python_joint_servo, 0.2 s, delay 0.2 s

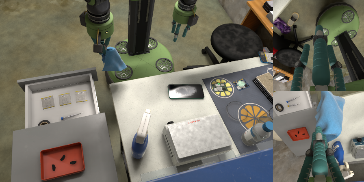R joints 116 52 -95 81 -78 108 11, 501 -330 480, 1 -1 -100, -33 94 -2, 4. L joints 102 19 -85 105 102 -95 77, 400 10 393, 1 0 -100, -18 -98 0, 46. Torso joints 561. Camera 1010 -369 1051, -48 17 -86, 25 97 5
right.servo_j([2.020, 0.912, -1.651, 1.410, -1.355, 1.883, 0.184])
right.gripper.move(0.004)
left.servo_j([1.772, 0.331, -1.483, 1.840, 1.789, -1.666, 1.350])
left.gripper.move(0.046)
torso.move(0.561)

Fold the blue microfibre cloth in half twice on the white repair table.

right.servo_j([2.003, 0.992, -1.622, 1.492, -1.366, 1.892, -0.140])
right.gripper.move(0.000)
